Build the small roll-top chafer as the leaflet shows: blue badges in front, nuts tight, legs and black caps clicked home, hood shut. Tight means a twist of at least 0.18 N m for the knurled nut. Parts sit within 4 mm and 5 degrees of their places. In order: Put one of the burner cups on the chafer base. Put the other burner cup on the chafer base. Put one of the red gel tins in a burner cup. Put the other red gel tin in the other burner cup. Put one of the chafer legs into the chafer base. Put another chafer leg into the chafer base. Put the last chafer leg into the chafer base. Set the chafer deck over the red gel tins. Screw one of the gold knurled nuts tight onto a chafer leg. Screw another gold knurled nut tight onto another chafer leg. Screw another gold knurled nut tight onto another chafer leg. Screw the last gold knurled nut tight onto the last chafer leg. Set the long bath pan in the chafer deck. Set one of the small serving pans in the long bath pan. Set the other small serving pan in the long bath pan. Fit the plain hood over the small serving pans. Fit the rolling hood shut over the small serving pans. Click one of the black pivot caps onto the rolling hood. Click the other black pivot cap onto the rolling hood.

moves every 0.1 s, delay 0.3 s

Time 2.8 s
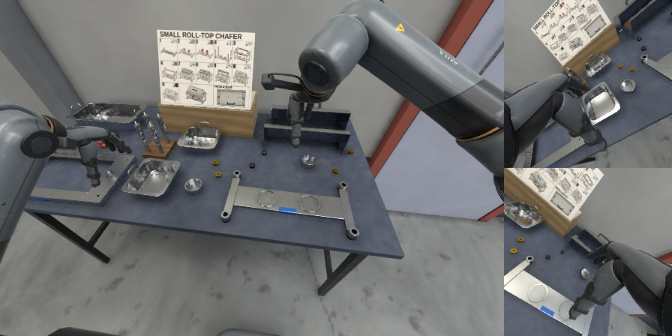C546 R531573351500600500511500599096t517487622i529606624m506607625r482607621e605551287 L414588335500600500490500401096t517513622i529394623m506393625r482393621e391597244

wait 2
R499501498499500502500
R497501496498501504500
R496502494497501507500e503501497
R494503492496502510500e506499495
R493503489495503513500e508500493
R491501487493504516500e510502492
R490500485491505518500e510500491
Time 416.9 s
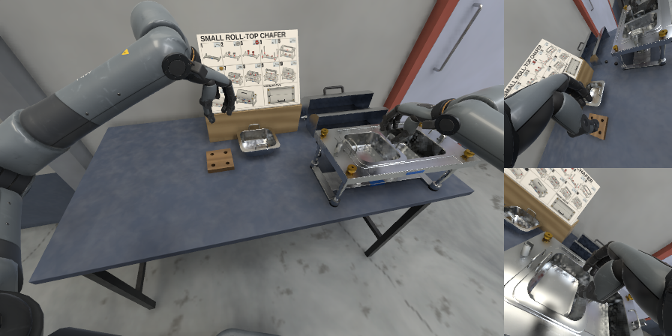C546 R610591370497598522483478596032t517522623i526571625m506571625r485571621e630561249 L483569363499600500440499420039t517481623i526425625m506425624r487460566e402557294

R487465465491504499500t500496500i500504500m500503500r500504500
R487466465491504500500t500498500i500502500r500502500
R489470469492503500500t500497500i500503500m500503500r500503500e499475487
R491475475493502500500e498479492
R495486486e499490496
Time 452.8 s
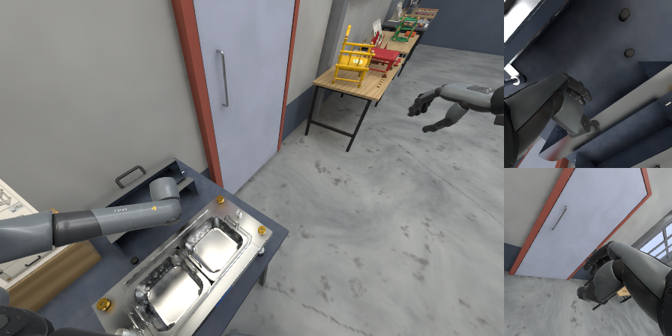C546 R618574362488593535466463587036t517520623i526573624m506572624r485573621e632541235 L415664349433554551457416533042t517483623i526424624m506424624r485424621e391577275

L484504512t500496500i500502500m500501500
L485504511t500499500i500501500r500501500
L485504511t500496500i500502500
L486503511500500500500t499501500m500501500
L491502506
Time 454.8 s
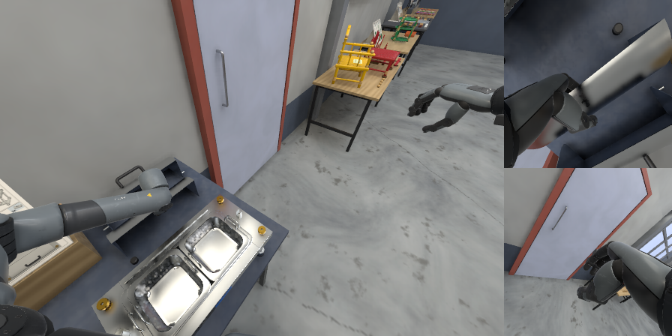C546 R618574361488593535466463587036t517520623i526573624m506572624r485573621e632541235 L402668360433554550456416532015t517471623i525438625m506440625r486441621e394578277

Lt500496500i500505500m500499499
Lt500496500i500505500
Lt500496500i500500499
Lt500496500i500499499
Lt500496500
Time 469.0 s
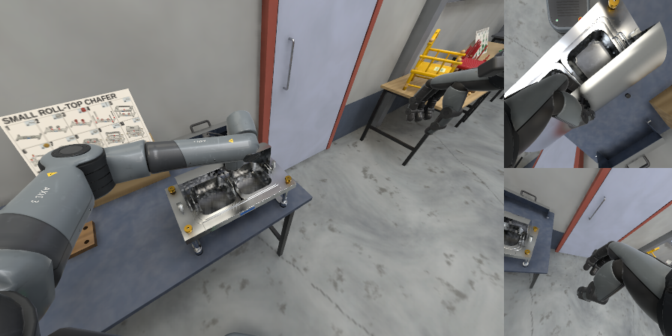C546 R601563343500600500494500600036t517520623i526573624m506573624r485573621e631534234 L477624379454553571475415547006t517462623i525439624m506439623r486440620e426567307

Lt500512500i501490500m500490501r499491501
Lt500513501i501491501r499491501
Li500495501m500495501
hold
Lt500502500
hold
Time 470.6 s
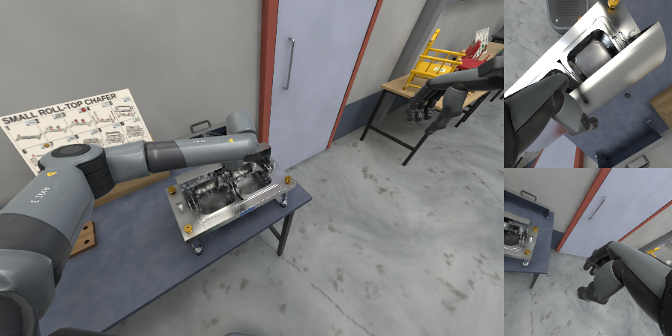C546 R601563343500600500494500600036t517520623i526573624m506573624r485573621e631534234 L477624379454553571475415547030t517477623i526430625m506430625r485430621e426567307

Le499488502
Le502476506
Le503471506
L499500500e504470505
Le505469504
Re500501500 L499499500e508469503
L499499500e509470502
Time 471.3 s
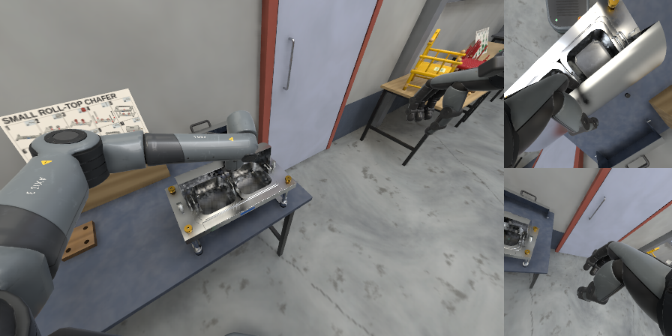C546 R601563343500600500494500600036t517520623i526573624m506573624r485573621e631534234 L478624379454553571475415547030t517477623i526430625m506430625r485430621e427555309

Le513470502
L499499500e511477501
Le506487500
hold
hold
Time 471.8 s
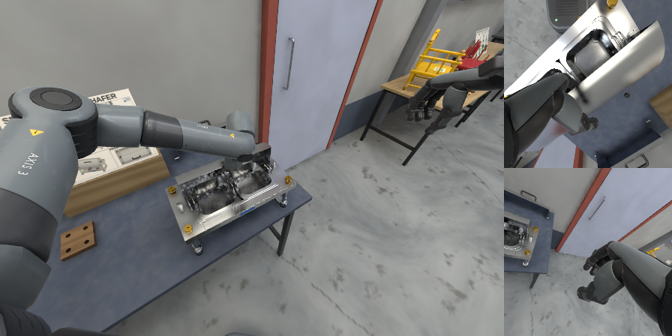C546 R601563343500600500494500600036t517520623i526573624m506573624r485573621e631534234 L477624379454553571475415547030t517477623i526430625m506430625r485430621e433540311

hold
R486500504500497500500 L507496488
R472500508500494500500 L515492476500499500500
R463500510500492500500 L520490469
R457500512500490500500 L521490467
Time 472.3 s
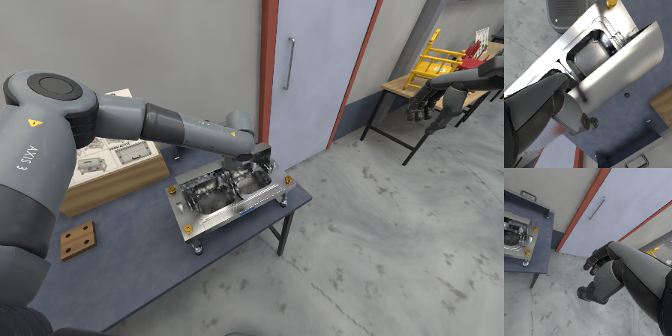C546 R601563343500600500493500600036t517520623i526573624m506573624r485573621e631535236 L477624378454553571475415547030t517477623i526430625m506430625r485430621e433538310

R454500513500489500500 L519489470500497498500
R454500513500490500500 L516489475500494496500
R454500513500490500500 L509489487500491493500
R455501513500490500500 L502490497500487491500t500501500m500499500r500499500
R460500512501491500500e486504528 L498491502499485490500e493495497
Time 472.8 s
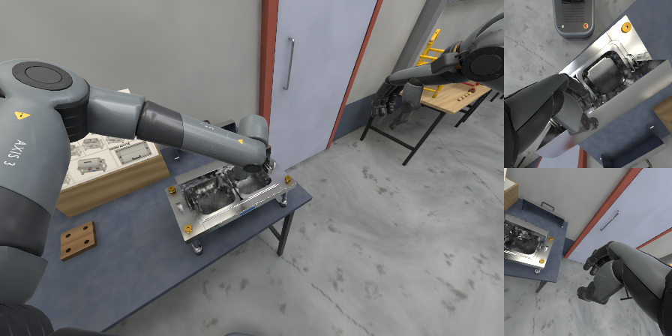C546 R580563349500600500477500597036t517520623i526573624m506573624r485573621e629542250 L487619363453553570473415546030t517477623i526430625m506430625r485430621e433534310

R469500509501493500500 L497491503499485490500
R482500504 L498489503500485490500
R495500500500499500500 L499490502500485490500
L499490501500485490500
L498490502500485490500i500499500
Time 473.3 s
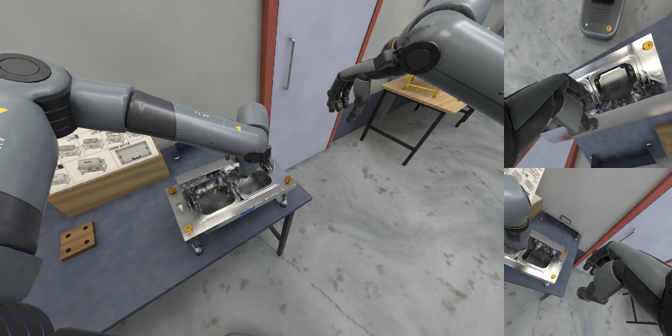C546 R557564355500600500460500592036t517520623i526573624m506573624r485573621e622547267 L489613360446563556447423536032t517477623i526430625m506429625r485429621e429532308

L498490503500485490500
L497490503500485490500
L497491502500485490500
L498491502500486490500
L498490502500486490500
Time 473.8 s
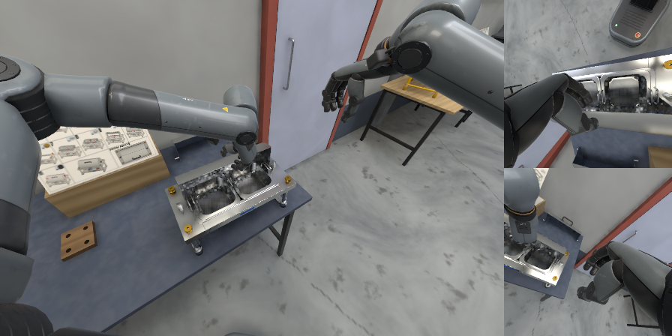C546 R557564355500600500460500592036t517520623i526573624m506573624r485573621e621547268 L488607361445573540426435517032t517477623i526429625m506429625r485429621e422531305

L497490502500485490500e490495493
L497491502500485490500
L497490502500485490500
L497490502500485490500
L497490502500486490500
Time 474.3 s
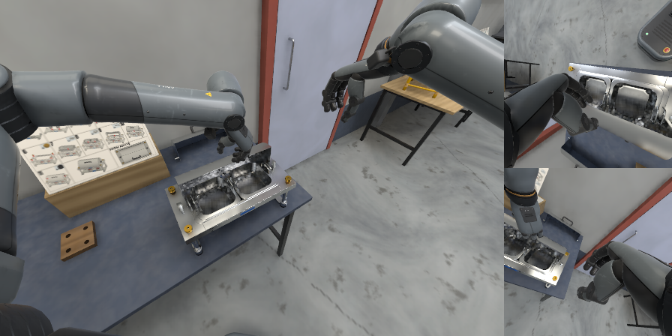C546 R557564355500600500460500592036t517520623i526573624m506573624r485573621e621547268 L486602362451583525413451493032t517477623i526429625m506429625r485429621e417530302

L497491502500486490500
L497491502500485490500t500501500m500499500r500499500
L497490502500485490500
L497490502500485490500
L496491501500485490500
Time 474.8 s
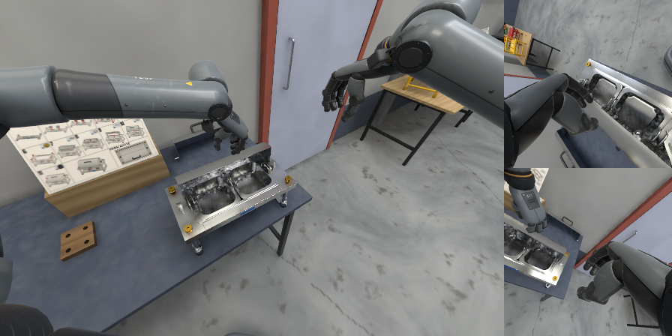C546 R557564355500600500460500592036t517520623i526573624m506573624r485573621e622547268 L485597362463592512411468468032t517477623i526429625m506429625r485429621e410530297

L496491501500486490500
L496490502500485490500
L497491501500485490500i500499500e491496490
L497491501500486490500
L497490501500486490500
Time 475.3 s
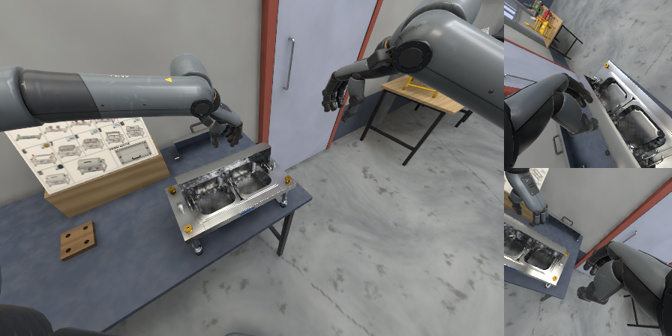C546 R557564355500600500460500592036t517520623i526573624m506573624r485573621e622547268 L484592363479598504419484443033t517478623i526429625m506428625r485428621e404530292

L496491501500485490500
L497492501500486491500
L498495501500492495500
hold
hold
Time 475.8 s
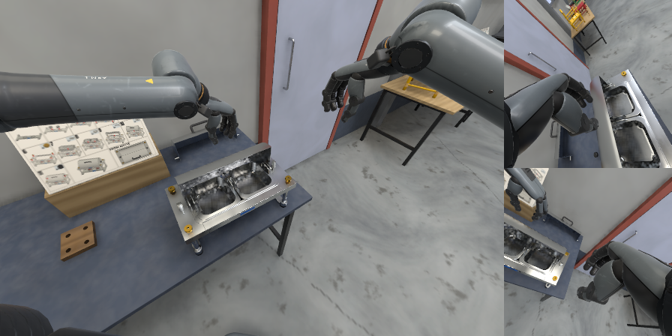C546 R557564355500600500460500592036t517520623i526573624m506573624r485573621e621547268 L483587364497600500437498422034t517478623i526428625m506428625r485428621e399529287

L501500500500500500500
hold
L500500499 B500500501
B500500511
B500500528
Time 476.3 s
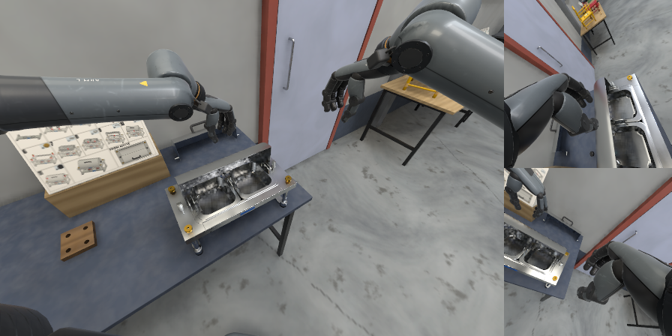C546 R557564355500600500460500592036t517520623i526573624m506573624r485573621e621547268 L483586364500600500441500419034t517478623i526428625m506428625r485428621e399529286

R498500501 L498500500 B500500546
R496500501500499500500 L496500500 B500500556
L495500500 B500500555
B500500545
B500500528
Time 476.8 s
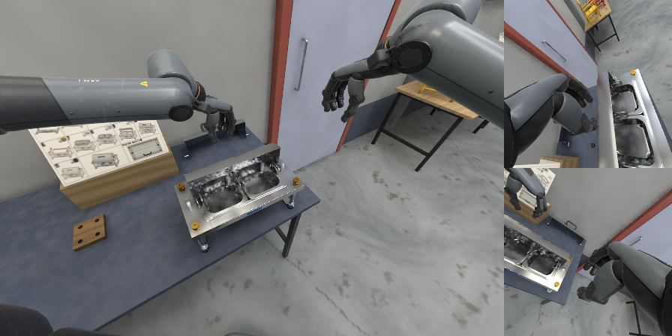C546 R557564355500600500460500592036t517520623i526573624m506573624r485573621e619547271 L482586364500600500441500419034t517478623i526428625m506428625r485428621e396529284

L505499499
R506500499 B505500497
L504500500 B514500493
B522500492
B530500491
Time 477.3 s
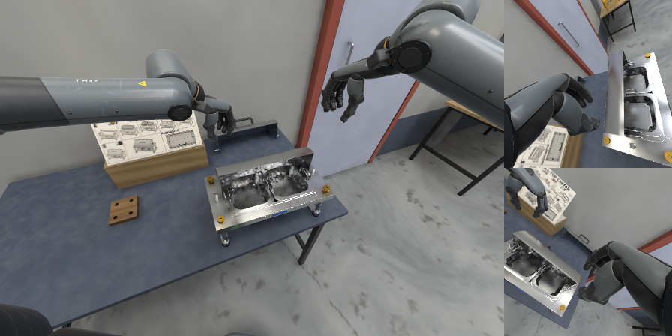C546 R557564355500600500460500591036t517520623i526573624m506573624r485573621e622547269 L483586364500600500441500419034t517478623i526428625m506428625r485428621e400529287

B537500489
B543500487
B549499485
B554499483
B558499483
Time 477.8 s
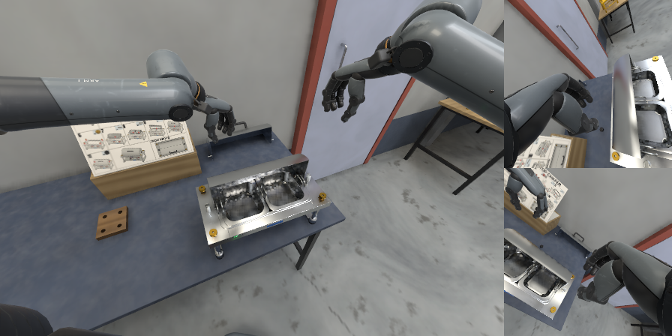C546 R557564355500600500459500591036t517520623i526573624m506573624r485573621e623547270 L483586364500600500441500419034t517478623i526428625m506428625r485428621e400529289

B561499483
R499501502 B562499482
B563499482
B562499482
B560499482
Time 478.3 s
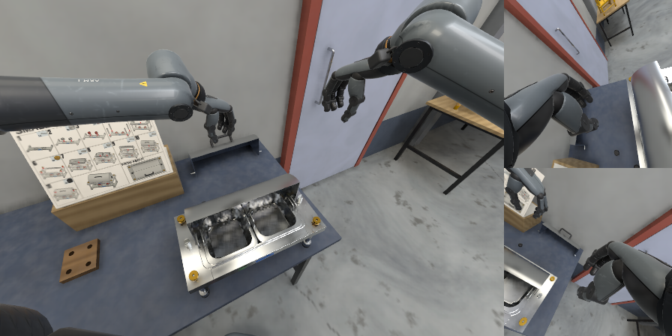C546 R557564355500600500460500591036t517520623i526573624m506573624r485573621e622547270 L483586364500600500441500419034t517478623i526428625m506428625r485428621e400529291

B558499483
B553499485
B548499487
B543499489
B536500491
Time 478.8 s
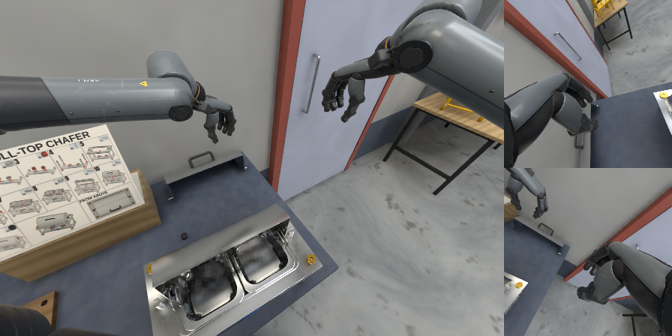C546 R557564355500600500459500591036t517520623i526573624m506573624r485573621e621547268 L483586364500600500441500419034t517478623i526428625m506428625r485428621e399529286

B528500493
B521500494
B512500495
hold
hold
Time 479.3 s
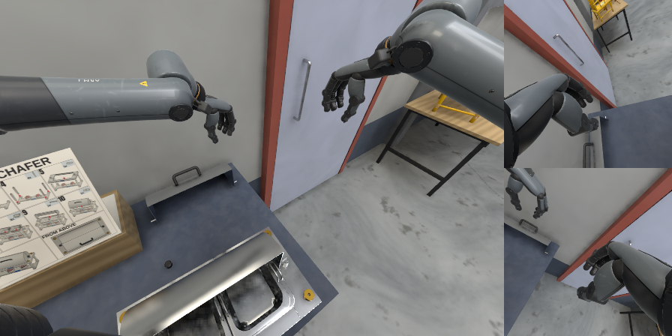C546 R557564355500600500459500591036t517520623i526573624m506573624r485573621e622547268 L483587364500600500441500419034t517478623i526428625m506428625r485428621e399529287

hold
hold
R500501501500501500500
R501501502
hold
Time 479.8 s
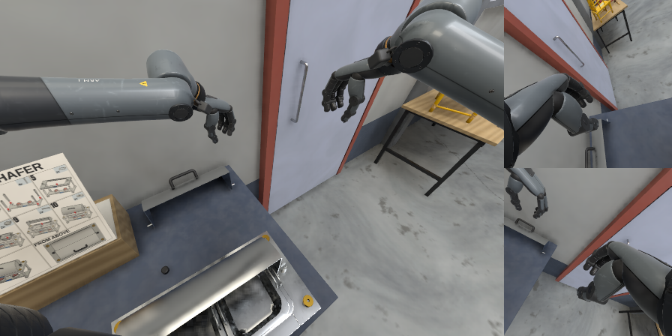C545 R557563355500600500459500591036t517520623i526573624m506573624r485573621e622547268 L483586364500600500441500419034t517478623i526428625m506428625r485428621e399529287

hold
hold
hold
L491511505502494500500
L481522510504488500500
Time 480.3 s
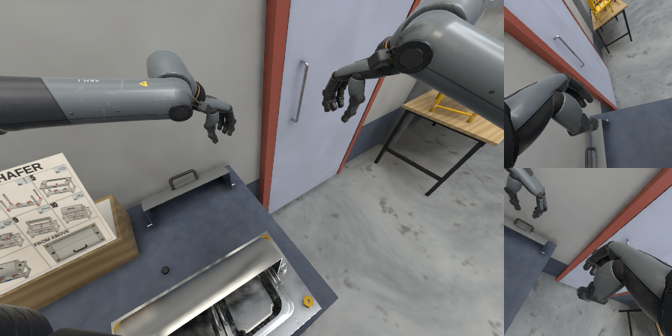C546 R557564355500600500460500592036t517520623i526573624m506573624r485573621e622547268 L483586364500600500441500419034t517478623i526428625m506428625r485428621e399529286

L475528511505485500500
L473530512505483500500
L474530512505483499500
L474531512506483500500
L474530512506483500500
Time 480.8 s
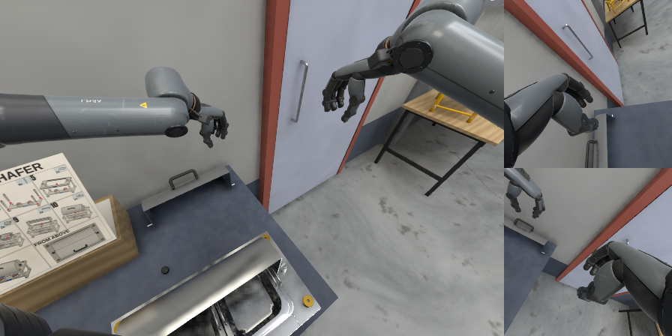C546 R557564355500600500460500592036t517520623i526573624m506573624r485573621e622547268 L474596368499600506457505410034t517478623i526428625m506428625r485428621e396534284

L475530513506483500500
L475530513506483500500e502515505
L474530513506483500500
L474530513506483500500
L474530512505483500500
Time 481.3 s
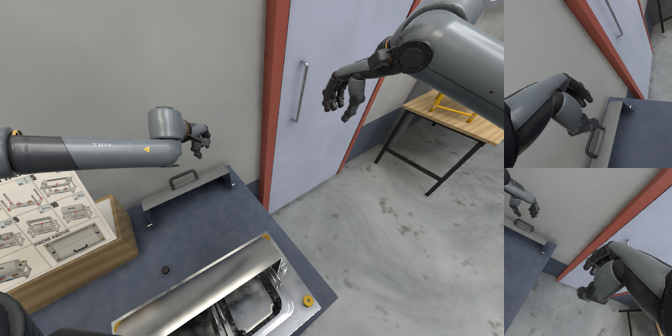C546 R557563355500600500460500592036t517520623i526573624m506573624r485573621e622547268 L459612376496599515489515402034t517478623i526428625m506428625r485428621e394543285

L474530512505483500500
L475529513506483500500
L475530514506483500500
L475530514506483500500
L475530513506483500500e514521511
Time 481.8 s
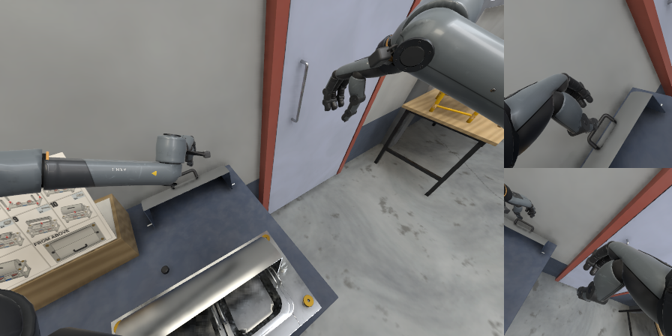C546 R557563355500600500460500592036t517520623i526573624m506573624r485573621e622547268 L444629384490597523522524406034t517478623i526428625m506428625r485428621e397554289

L477531512505485500500
L485530509504490501500
L492529504502495501500
L497518501501498500500
L499507500
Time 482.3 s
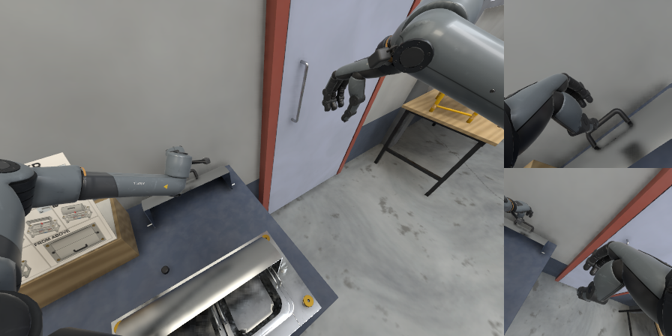C546 R557563355500600500460500592036t517520623i526573624m506573624r485573621e622547268 L431646391483594528549533419034t517478623i526428625m506428625r485428621e404567294

L500501500
hold
hold
L500508502500499500500
L500515505500498500500i500501500m500501500r500501500
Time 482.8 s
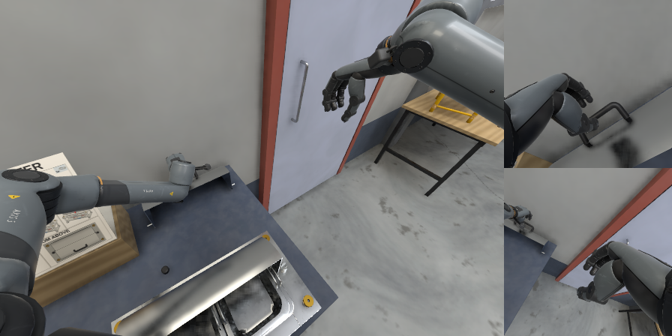C546 R557563355500600500460500592036t517520623i526573624m506573624r485573621e622547268 L429653392481594529552534422034t517478623i526428625m506428625r485428621e406571294

L499517506500498500500
L498515506
L498514504t500496500i500503500m500501500e509507503
L497512503t500499500i500501500e508505503
L498507502
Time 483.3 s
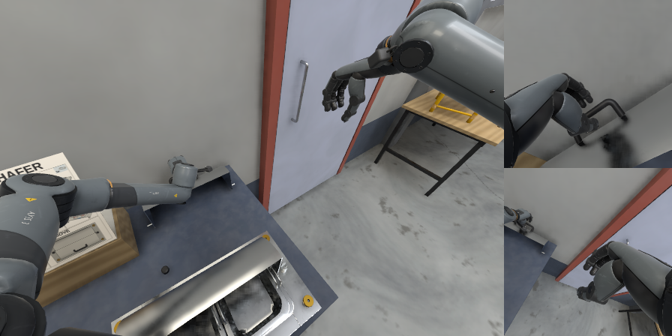C546 R557563355500600500460500592036t517520623i526573624m506573624r485573621e622547268 L429660394481594528554534423033t517478623i526429625m506429625r485429621e410576296

hold
hold
Lt500498500i500504500m500503500r500504500
Lt500496500i499506500m500505500r501506500
Li499506500m500505500r501506500
Lt500496500i499506500m500505500r501506500
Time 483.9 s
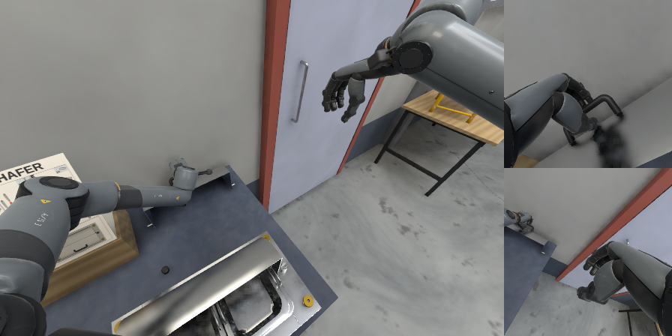C546 R557564355500600500460500592036t517520623i526573624m506573624r485573621e622547268 L428664395481594528554534423031t517477623i526430625m506429625r485429621e413578297

Li499506500m500505500r501506500
Lt500497501i499506500m500505500r501506500
Lt500496501i499507500m500505500r501506499
Lt500495500i499507500m500505500r501506499
Lt500493500i499507500m500506500r501506500
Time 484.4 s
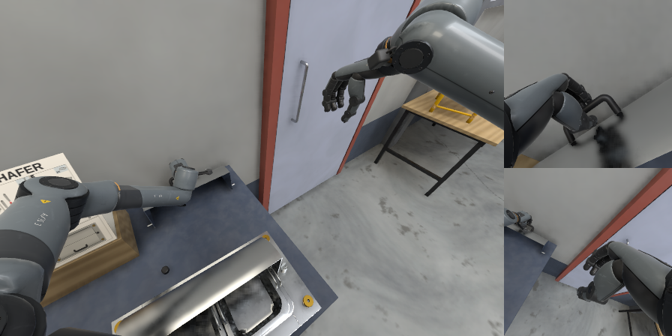C546 R557564355500600500460500592036t517520623i526573624m506573624r485573621e622547268 L428664395481594528554534423017t517472623i525439625m506438625r486439621e413578297

Lt500493500i500502499m500506500r500500499
Lt500494500i500501499m500506500r500498500
Lt501493498i499507498m500501499r500502499
Lt502483493i499514495m500502497r500502499
Lt503474488i498520492m500505496r500504499
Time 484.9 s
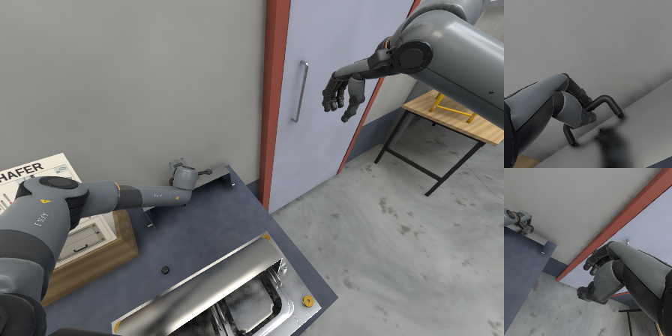C546 R557564355500600500460500592036t517520623i526573624m506573624r485573621e622547268 L428664395481594528554534423002t517465625i524446625m506446625r487444621e413578297

Lt504472487i498520491r500503499
Lt504472487i498520491m500505498
L500498500r500503499
L502493496
L507484490
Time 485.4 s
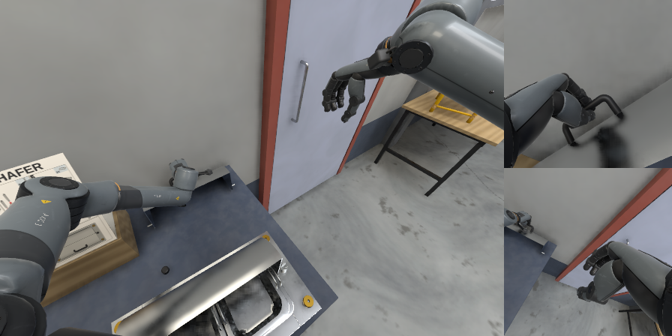C546 R557564355500600500460500592036t517520623i526573624m506573624r485573621e622547267 L428665395481594528554534423000t517462623i524448625m506450623r487445620e413578296

L509476486
L509470486
L511465487500502500500
L514462488500506500500e485476496
L518460488499511500500e483472493
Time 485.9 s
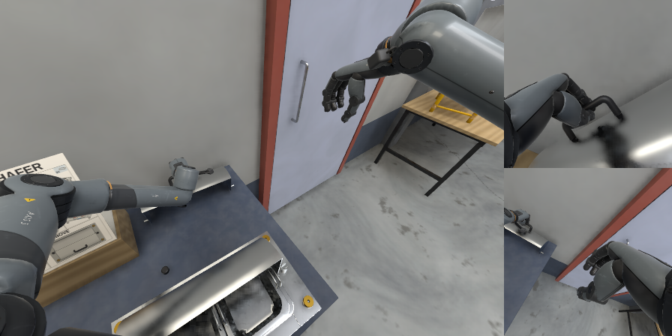C546 R557564355500600500460500592036t517520623i526573624m506573624r485573621e622547267 L431656390481594528554534423000t515461623i524450625m506451622r487446620e407573294

L522458487499514500500e483473490
L524456487499516500500e482473486
L524455487499518500500e484473486
L524456487500518500500e485474486
L524456488500517500500t507474488r500503499e488475486
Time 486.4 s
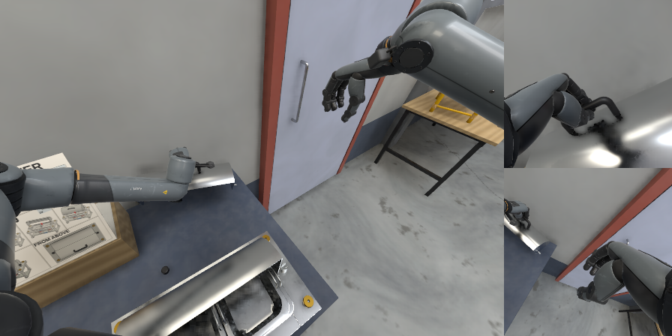C546 R557564355500600500460500592036t517520623i526573624m506573624r485573621e622547267 L442634383487594532536534413000t515460622i524450624m506451622r487447620e398559289

L524456488499517500500e490475486
L524455488500518500500
L524456487500518499500
L523456488499517499500
L523455488499517500500
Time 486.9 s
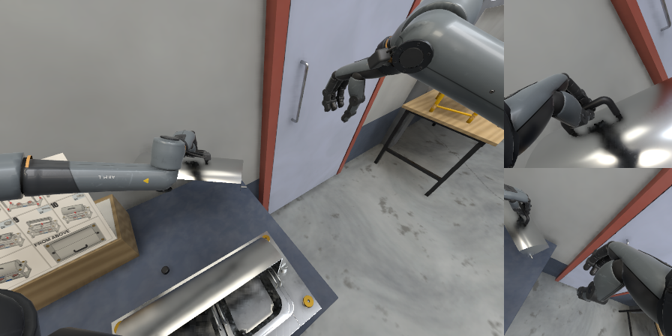C546 R557564355500600500460500592036t517520623i526573624m506573624r485573621e622547267 L454614377497594534508534406000t516460622i524450625m506451622r487447620e392548283

L524455488500518500500
L524456488500518500500
L523456488500517500500
L523456489500517500500
L524455488500517500500
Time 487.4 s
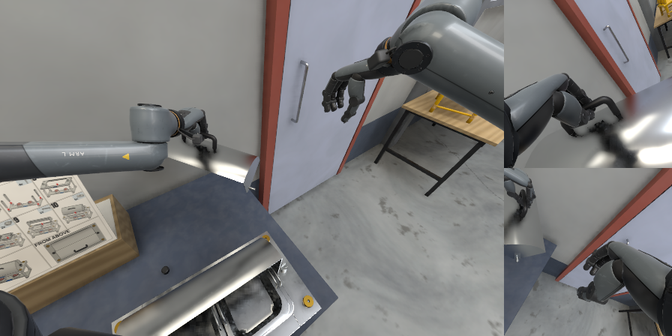C546 R557564355500600500460500592036t517520623i526573624m506573624r485573621e622547267 L469588370510594533473534410000t516460622i524450625m506451622r487448620e389536274

L521458489500516500500e505482497
L519464491500514500500e505484499
L513475494500509500500
L505489496
L500497499
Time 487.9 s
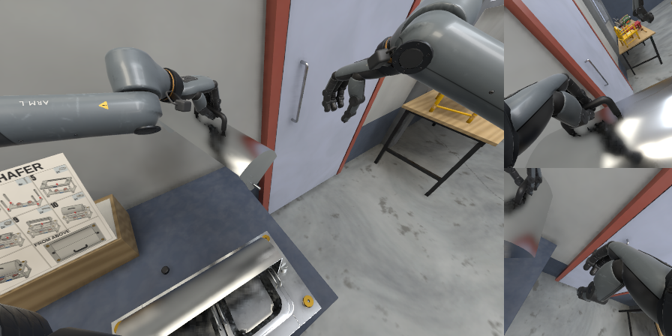C546 R557564355500600500460500592036t517520623i526573624m506573624r485573621e622547268 L480568365519594529449534421000t516460622i524450625m506451622r487448620e390528272

L499498500500500500500
hold
hold
hold
hold
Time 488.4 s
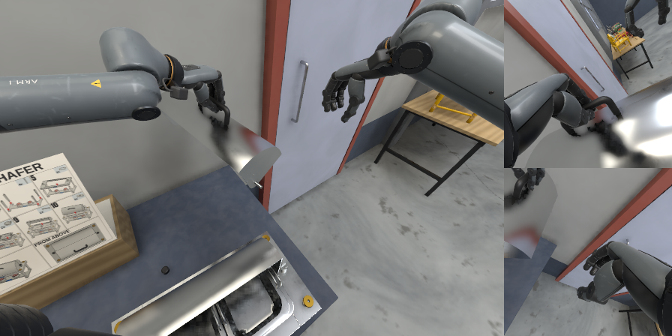C546 R557564355500600500460500592036t517520623i526573624m506573624r485573621e622547267 L483564364520594527444534424000t516460622i524450625m506451622r487448620e391526272

L500499498
Lt507474488
L500498499
hold
hold
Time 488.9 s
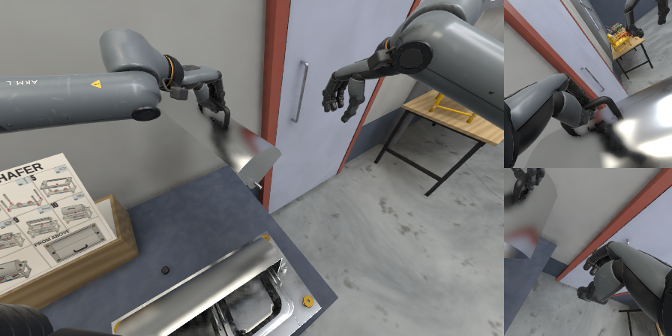C546 R557564355500600500460500592036t517520623i526573624m506573624r485573621e622547267 L483564363520594527444534424000t516460622i524450625m506451622r487448620e391526272

hold
B492500500
B477500500
B463500500
B453500500
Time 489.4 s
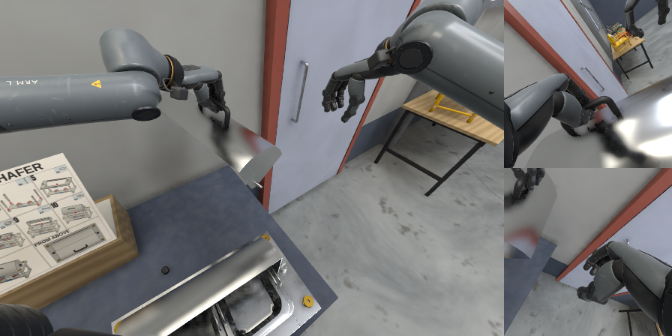C546 R557564355500600500460500592036t517520623i526573624m506573624r485573621e622547266 L483564363520594527444534424000t516460622i524450625m506451622r487448620e391526271

B447500501
B446500501
B450500500
B459500500
B473500500
